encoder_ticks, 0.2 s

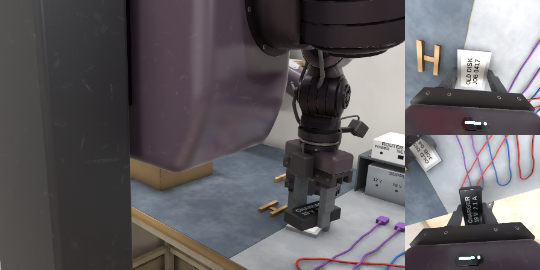R joints 103 30 -118 132 -66 -5 26, 303 -100 924, 0 0 -100, -30 -95 0, 44. L joints 86 1 -120 70 -61 5 -12, 485 -14 814, 0 0 -100, 10 -99 0, 69. Torso joints 770. Base. Camera -315 -377 1239, 73 63 -26, 65 -76 2
3225,2388,705,3553,1293,1989,2344,44,3022,2055,688,2850,1358,2106,1914,69,770,0,0,2048

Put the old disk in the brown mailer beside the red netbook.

3222,2360,717,3536,1292,1998,2341,35,3061,2075,704,2899,1336,2116,1934,61,770,0,0,2048
